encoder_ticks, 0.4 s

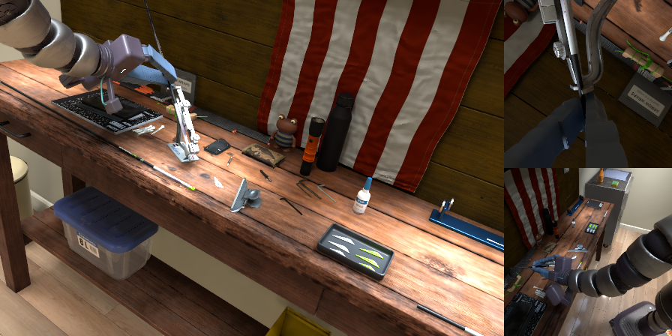R joints 16 18 2 25 43 -17 -66, 712 -412 1055, 58 -75 -33, 40 61 -68, 5. Torso joints 255. Camera -229 -349 1377, 83 -27 -50, -22 -96 16
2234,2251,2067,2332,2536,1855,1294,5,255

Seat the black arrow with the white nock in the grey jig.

2233,2251,2068,2331,2537,1857,1297,29,254
